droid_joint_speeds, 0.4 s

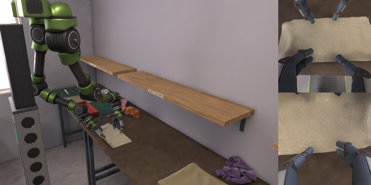R joints -36 25 47 -29 -97 -53, 475 12 809, -6 2 -100, -2 100 2, 59, tips 0 -39 146, 12 38 147, -12 38 147. L joints -47 -22 95 16 -30 108, 341 7 812, 54 4 -84, -7 -99 -10, 59, tips 0 39 146, 12 -37 147, -12 -38 147. Torso joints 762. Base. Camera -201 -1285 1607, 52 79 -33, 83 -55 0

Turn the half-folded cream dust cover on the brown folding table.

[0.00, 0.07, -0.20, 0.01, 0.11, 0.07, 0.53, 0.000, 0.000, 0.000, 0.000, 0.000, 0.000, 0.000, 0.000, 0.000, 0.00, 0.03, -0.11, 0.05, 0.07, -0.06, 0.53, 0.000, 0.000, 0.000, 0.000, 0.000, 0.000, 0.000, 0.000, 0.000, 0.000, 0.000, 0.000, 0.000]
